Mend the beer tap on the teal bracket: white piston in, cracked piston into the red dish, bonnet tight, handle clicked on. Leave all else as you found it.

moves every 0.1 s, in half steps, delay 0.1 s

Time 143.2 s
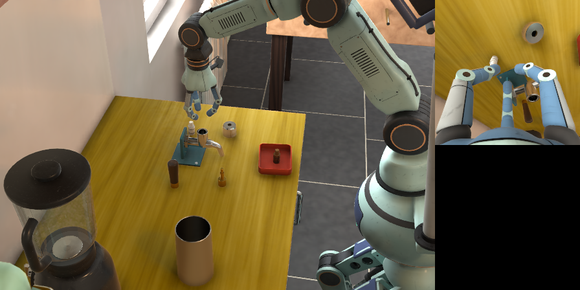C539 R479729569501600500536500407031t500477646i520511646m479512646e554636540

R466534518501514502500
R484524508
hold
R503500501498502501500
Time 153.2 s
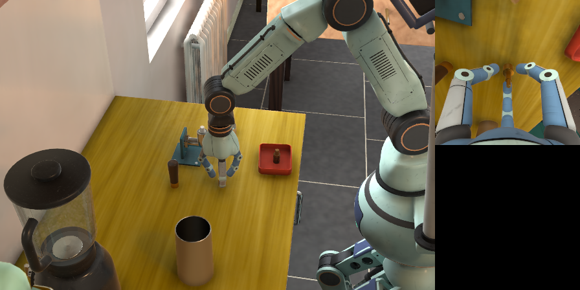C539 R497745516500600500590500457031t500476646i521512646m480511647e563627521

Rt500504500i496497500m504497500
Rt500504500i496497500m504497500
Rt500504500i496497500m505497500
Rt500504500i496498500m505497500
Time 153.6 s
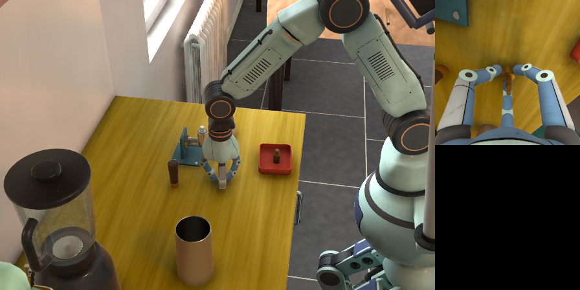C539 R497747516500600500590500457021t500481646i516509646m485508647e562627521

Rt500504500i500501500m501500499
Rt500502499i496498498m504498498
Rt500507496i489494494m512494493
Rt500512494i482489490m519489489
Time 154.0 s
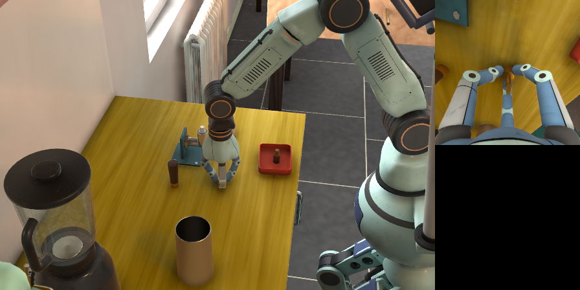C539 R497747516500600500590500457018t500484647i516509647m486508647e562627521

Rt500513493i480489488m520489487
R500496500m519490489
R500476500500504500500i481490489
R500452500500508500500
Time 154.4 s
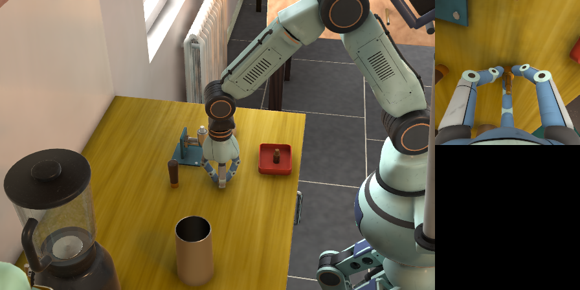C539 R497746516500600500590500457015t500485645i515508646m488506646e563626521

R499426503500512500500
R497410509502512499500
R486412529502512499500
R474422551500512500500
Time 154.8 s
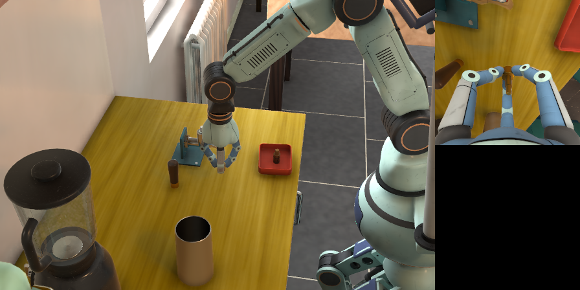C539 R497730517500600500586500450014t500485645i515508646m488506646e571622522

R466438571500512500500
R461454582500510500500
R459468586500510500500
R463480578500512500500
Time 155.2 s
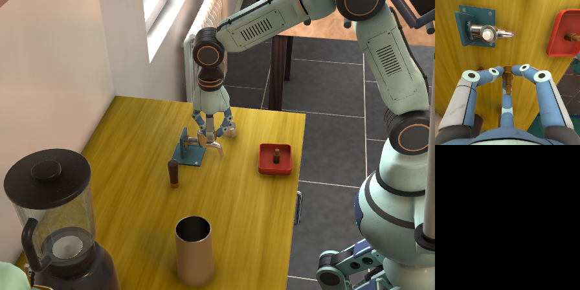C539 R489717533500600500582500442014t500485645i515508646m488506646e569623527

R474504558502512499500
R485526534502510499500m519492489
R493522514
R498508504501502502500
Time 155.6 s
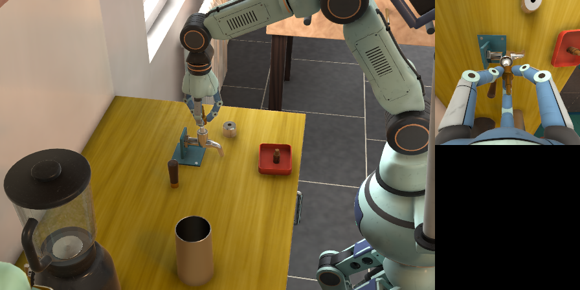C539 R484719544501600500577499436014t500485645i515508646m488506646e564627530

hold
hold
hold
hold
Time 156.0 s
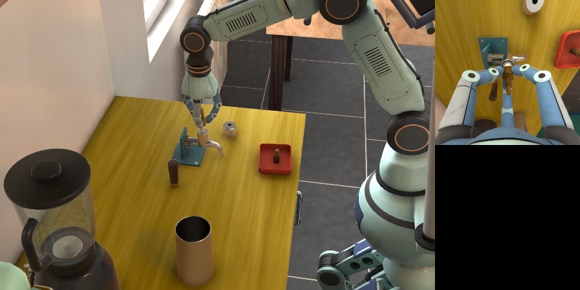C539 R484719544500600500577500436014t500485645i515508646m488506646e564626530

R499504498499500498500
R498508497498500497500
R496510498
R499508498
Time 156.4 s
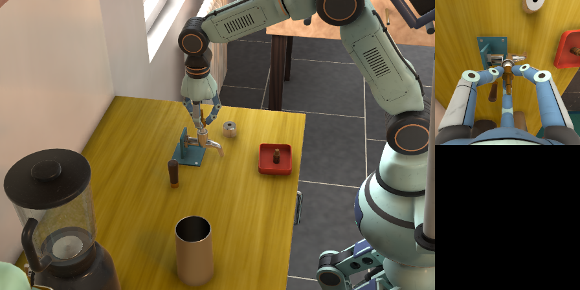C539 R484720544501600499577499436014t500485645i515508646m488506646e563627530

R500508500
R500508500
R500510500
R500512500
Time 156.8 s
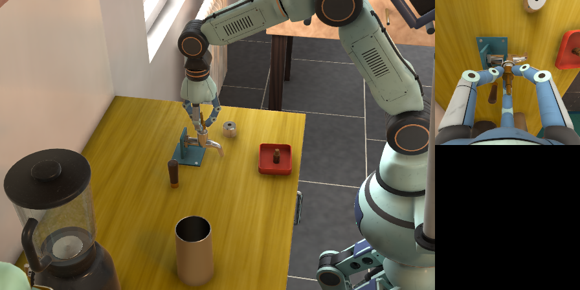C539 R484722544501600499577499436014t500485645i515508646m488506646e562628530

R500512500
R500510500
R500508500
R500508500
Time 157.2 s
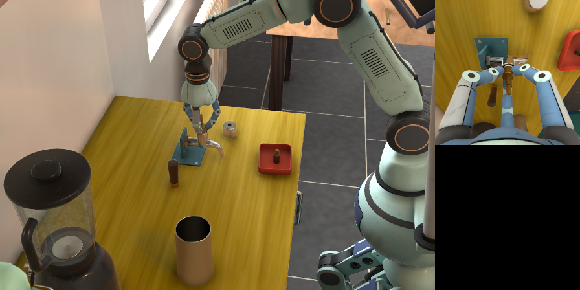C539 R484724544501600499577499436014t500485645i515508646m488506646e562628530

R500510500
R500514500
R500514500
R498500501
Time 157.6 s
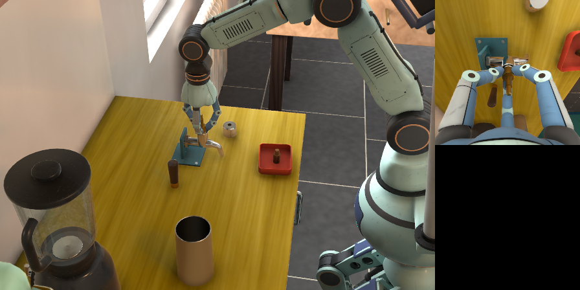C539 R484725544501600499577499436014t500485645i515508646m489506646e561628530

R500500500
hold
hold
hold
hold
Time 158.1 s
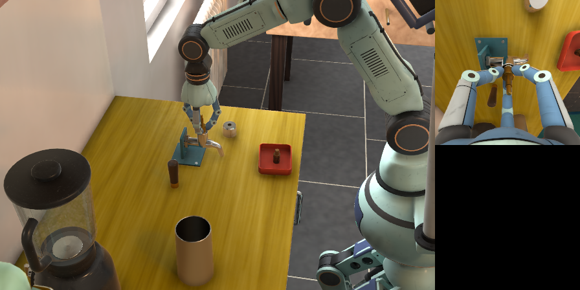C539 R484724544501600499577499436014t500485645i515508646m489506646e562628530

R500500500
hold
Rt501511495i480490488m519493489
hold
Rt501510495i482491490m516494491
Rt500504498i492496497m507497497
R500502500500502500500t500499500i501500500m499500500
R500502500500504500500t500497500i502501500m498501500
R500502500500504500500t500496500i504502500m496502500
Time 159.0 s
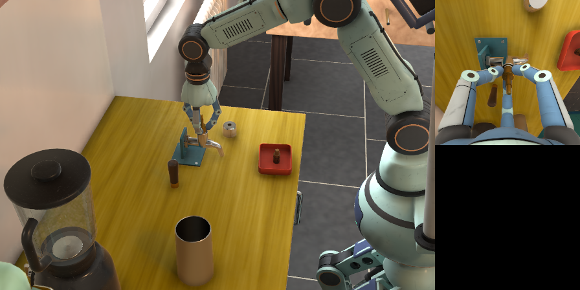C539 R484724544501600499576499435018t500483645i517509647m487507646e562628530

R500490500t500485501i512508500m485509500
R500470500500502500500t500481501i516510500m480512500
R500448500500504500500i512508500m485509500
R500432500500506500500
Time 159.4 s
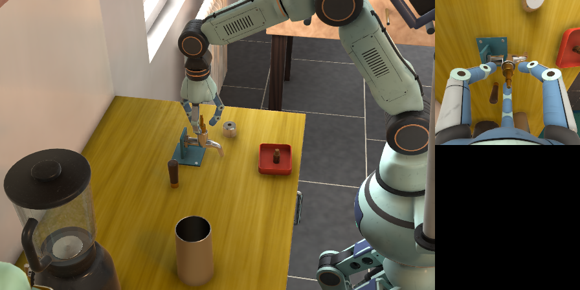C539 R484719544501600499574499433054t500465646i530517647m470517647e563627530

R509422513500506500500
R521428532500506500500
R536462553500506500500
R549506569500506500500
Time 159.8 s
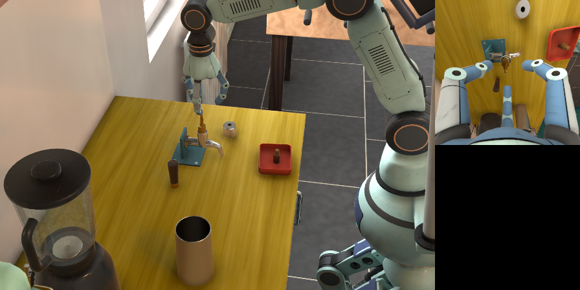C539 R487705548500600499571499430059t500463646i532519647m468518647e568624530

R553534575502506499500
R552542574502506499500
R545554564500506500500
R540570555501508502500
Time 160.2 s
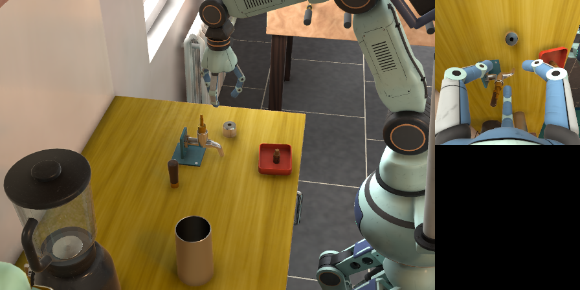C539 R498712564500600499568499427059t500462646i532519647m468518647e573622533

R527582537503508501500
R513582515502506499500
R505576504502506499500
R500562500501506502500
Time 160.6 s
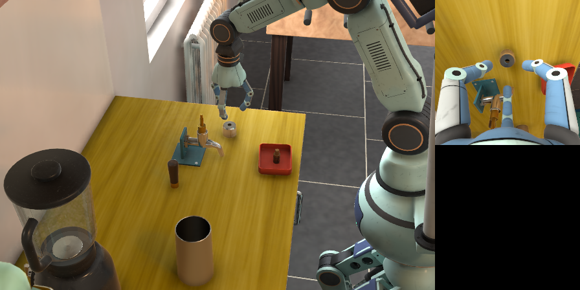C539 R503731571500600500564500423059t500462646i532519647m468518647e569625538

R500536500501504502500
R502514499500502500500
hold
hold
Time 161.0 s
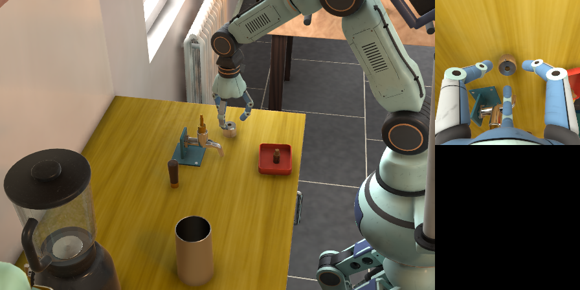C539 R503736571500600500562500422059t500462646i532519647m468518647e568626539

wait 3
R498522501t500505500i496497500m504498500
R497542502
R498544501t500505500i496497500m504498500
R500532500t500505500i495498500m504498500
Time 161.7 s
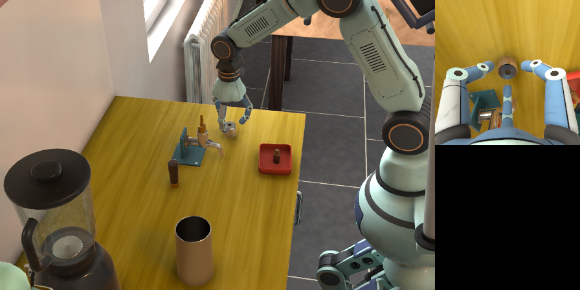C539 R502741571500600500562500422053t500466646i530517647m470517646e565628540

R502516499t500504500i495498500m504498500
Rt500504500i495498500m504498500
R500500500t500504500i496497500m504498500
Rt500504500i496497500m504498500
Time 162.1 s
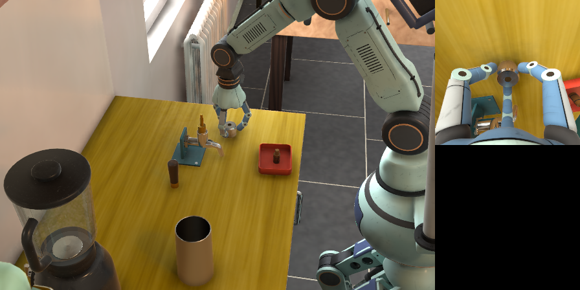C539 R503745571500600500562500422042t500471646i525514647m475515646e564629541

Rt500504500i496497500m504498500
Rt500499500i499500500m504497500
Rt500506498i492495497m507496497
Rt500519491i476486486m523487487
Rt500526487i469482480m529483481
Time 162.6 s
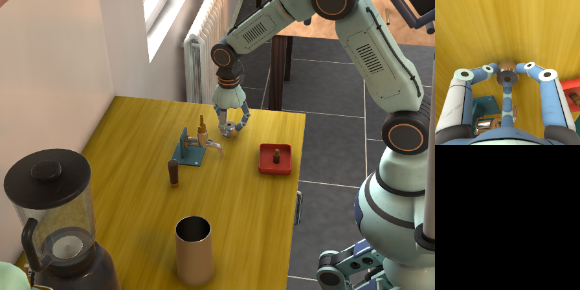C539 R503745571500600500562500422034t500475646i521512647m479512646e563629541

Rm528484482
R500496500i471483481
R500476500500494500500t500523489
R500452500500486500500
R500428500500482500500
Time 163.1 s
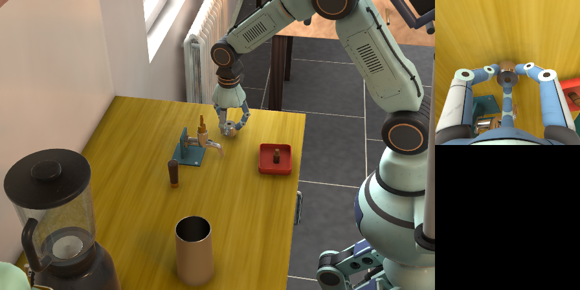C539 R502743571500600500563500423032t500476646i520512646m479512646e564628540

R500414500500482500500t500525487i469482479m530483480
R497404499500484500500t500528485i466480475m533481476
R495398496500484500500t500530483i463478471m536479473
R487406480500482500500t500532481i462477468m537478470
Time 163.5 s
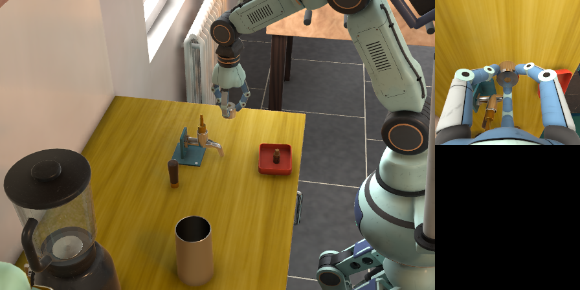C539 R502723571500600500574501432031t500477645i520512646m480512646e573622536

R473414460499482498500
R458432441499484498500i462477469
R448452429500484500500
R446464423500482500500
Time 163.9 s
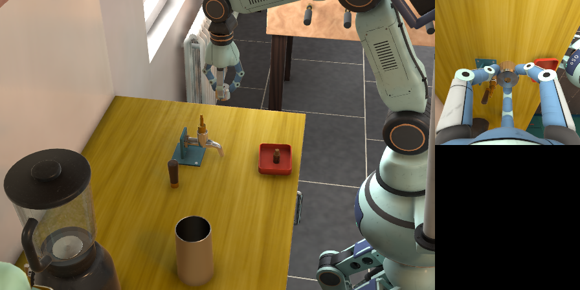C539 R496706561500600500582500443031t500477645i520512646m480512645e574621532

R448476422500482500500
R458512437498484501500
R469546458498484501500
R484560480497484499500
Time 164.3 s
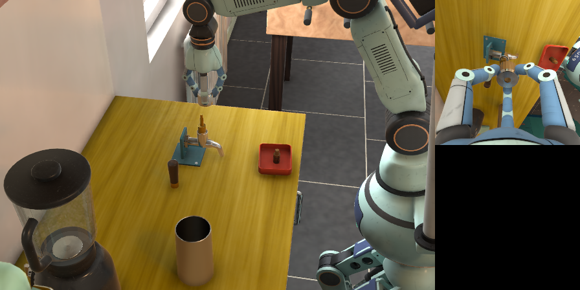C539 R486703547500600501588500452031t500477645i520512646m480512645e569623530

R496552493498484501500
R502530499
R502510499500496500500
R500500500
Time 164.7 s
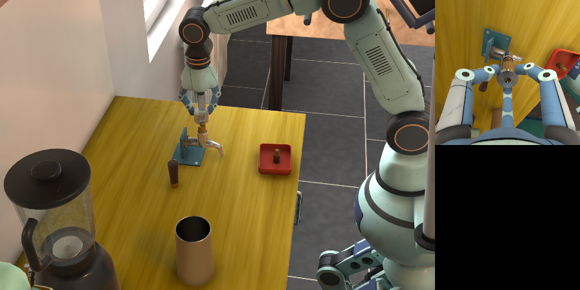C539 R484714544500600500592500462031t500477645i520512646m480512645e566626530

hold
hold
hold
R500502500
R500506500501500502500
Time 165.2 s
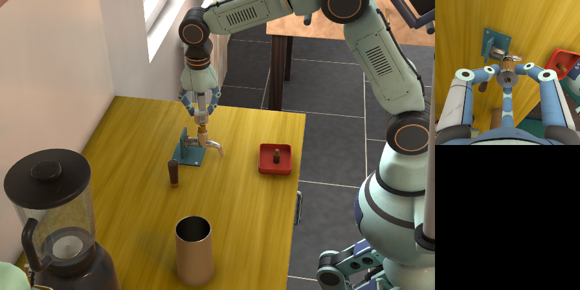C539 R484714544500600500593500462031t500477645i520512646m480512645e565626530

R502510499
R502508499
R500508500
R501510502
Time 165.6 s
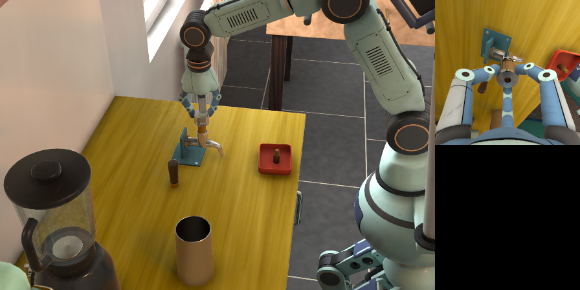C539 R484716544499600500593501462031t500477645i520512646m480512645e565626530

R501512502
R500510500
R500508500
R500510500
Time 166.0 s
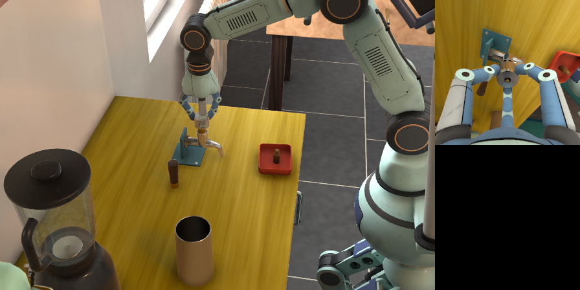C539 R484718544499600500593501462031t500477645i520512646m480512645e565626530

R500510500
R500510500
R500508500
R500510500
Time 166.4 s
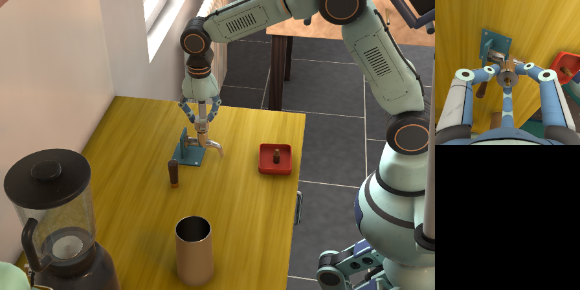C539 R484720544499600500593501462031t500477645i520512646m480512645e564626530

R500510500
R500508500
R500508500
R500510500
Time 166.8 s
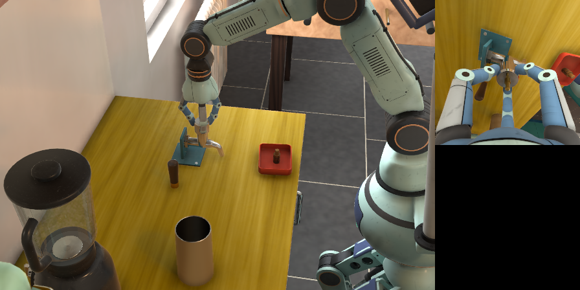C539 R484722545499600500593501462031t500477645i520512646m480512645e563627530

R500508500
Rt500531482i463476469
hold
hold
R500504500500524500500
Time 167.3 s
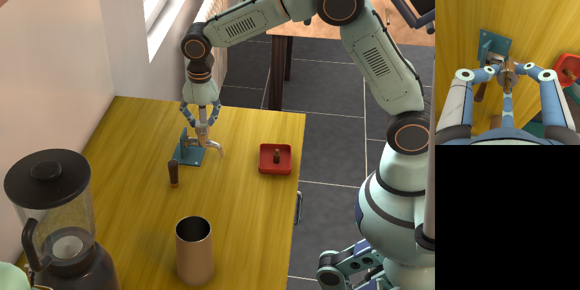C539 R484723545499600500593501462031t500477645i520512646m480512645e563627530

R500504500500564500500
R500504500502594499500
R500504500502606499500
R500504500500606500500
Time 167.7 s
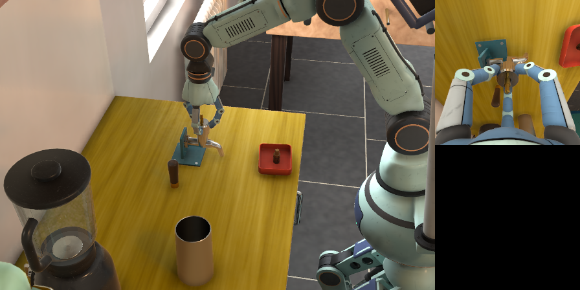C539 R484723544500600501555501416031t500477645i521511646m480512645e563627530

R500504500501604502500
R500504500501606502500
R500504500500608500500
R500504500500608500500
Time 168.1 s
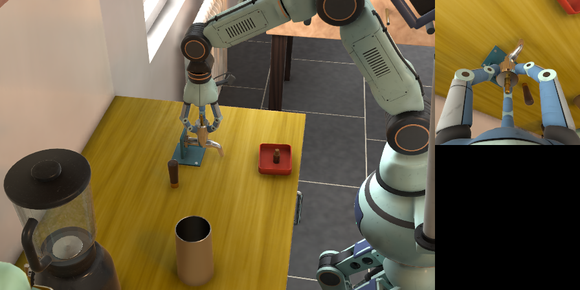C539 R484724544499600501490501401031t500477645i521511646m480512645e563627530

R500506500500606500500
R500504500501604502500
R500504500501604502500
R500504500500606500500
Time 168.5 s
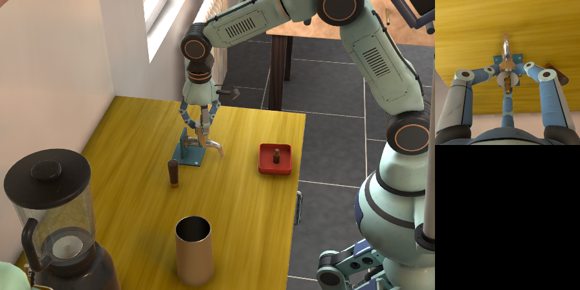C539 R484724545499600501423500436031t500477645i521511646m480512645e563627530

R500504500500606500500
R500506500502604499500
R499504498503608501500i461478469m536478472
R499504498501608502500
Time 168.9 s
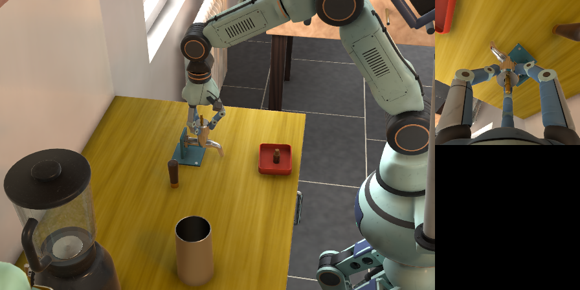C539 R484724545500600501402500519031t500477645i521511646m480512645e563627530

R500504500501606502500
R500504500500604500500
R500504500500606500500
R500504500500606500500
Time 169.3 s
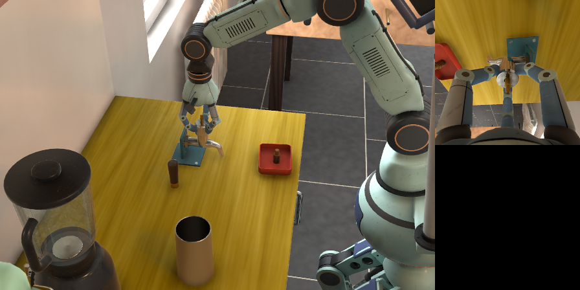C539 R484724544500600500436499577031t500477645i520512646m480512645e563627530

R500504500502606499500
R500504500502606499500
R500504500503608501500
R500504500501606502500
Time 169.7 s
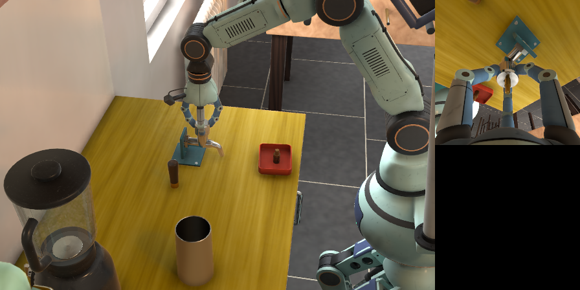C539 R484724544500600501518499598031t500477645i520512646m480512645e563627530

R500504500500606500500
R498504501500606500500
R500504500502606499500
R500504500502606499500
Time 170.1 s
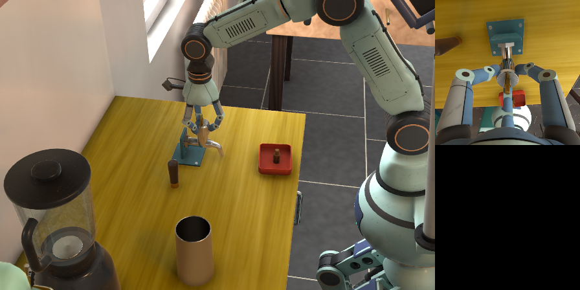C539 R484724544499600501576500565031t500477645i520512646m480512645e563627530

R500504500500608500500
R500504500500582500500
R500504500500540500500
hold
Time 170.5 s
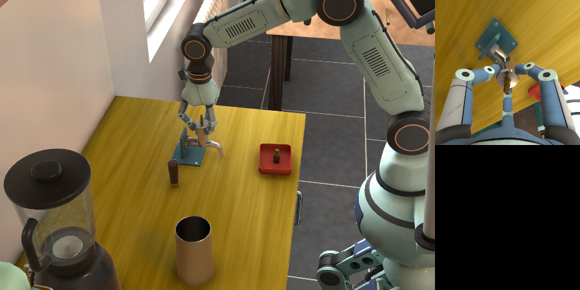C539 R484724544499600501600501504031t500477645i520512646m480512645e563627530

R500504500500502500500m536477471
hold
hold
R500500500
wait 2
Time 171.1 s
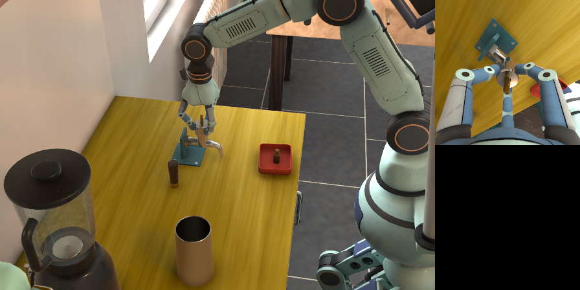C539 R484724545499600501600501503031t500477645i520512646m480512645e563627530

hold
R500504500t500520491i474485485m524485486
R500506500500498500500t500504499i495497499m505497499
Rt500498500i501501500m499501500
R500506500501490497500t500497500i503501500m497502500
R498506501501454497500t500494500i506503500m495503500
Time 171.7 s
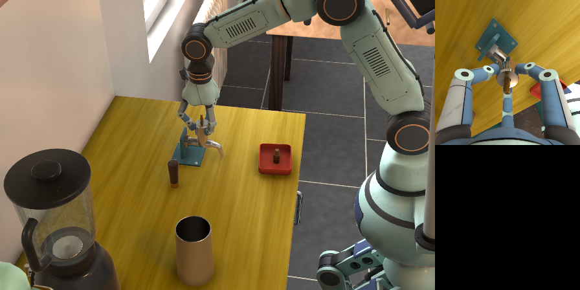C539 R485724545500600501600500507036t500474646i522513646m478513646e563627530

R498502501500418500500t500493500i506504500m494503500
R500500500498400501500t500496500i504503500
R502500499499396498500i502501500
R500500500499396498500
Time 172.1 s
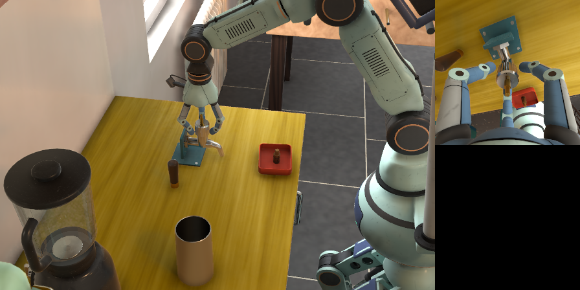C539 R484725545500600501573500568048t500468646i528516646m472516646e563627530

R500500500499396498500t500500501m500500501
R500500500500396500500
R500500500500396500500
R500500500499398498500
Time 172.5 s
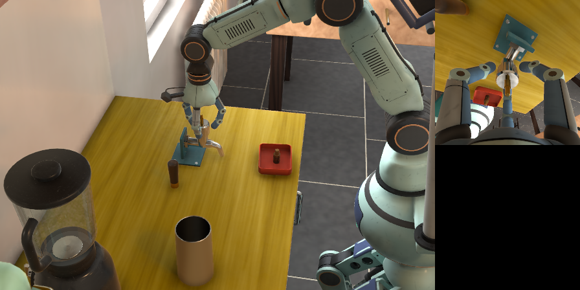C539 R484725545500600501504499600049t500468647i528516646m472516647e563627530

R500500500499398498500
R500500500497398499500
R500498500497394499500
R500498500500396500500
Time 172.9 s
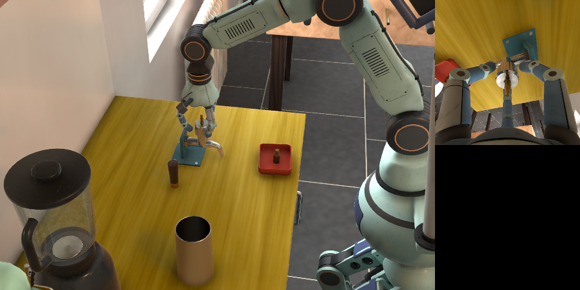C539 R484724544500600500440500580049t500468647i528516646m472516647e563627530

R500500500500398500500
R500500500499396498500
R500500500499396498500
R500500500500394500500
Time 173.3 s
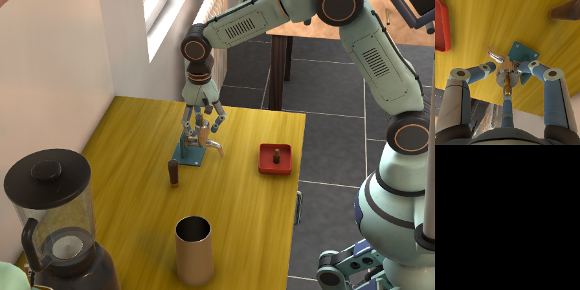C539 R484724545500600500401500515049t500468647i528516646m472516647e563627530

R500500500500398500500
R500500500499396498500
R500500500499394498500
R500500500500394500500
